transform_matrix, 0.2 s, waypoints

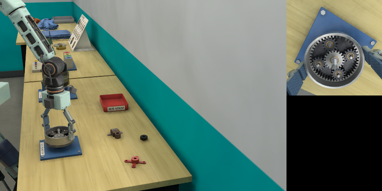R 433 -103 846, 0 0 -100, 93 -36 1, 113. Base. Camera 921 -1327 1486, -11 93 -35, 99 12 1
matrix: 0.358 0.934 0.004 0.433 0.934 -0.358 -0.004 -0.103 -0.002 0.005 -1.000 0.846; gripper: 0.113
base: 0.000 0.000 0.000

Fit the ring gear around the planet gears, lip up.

matrix: 0.351 0.936 0.005 0.433 0.936 -0.351 -0.004 -0.103 -0.002 0.006 -1.000 0.846; gripper: 0.126
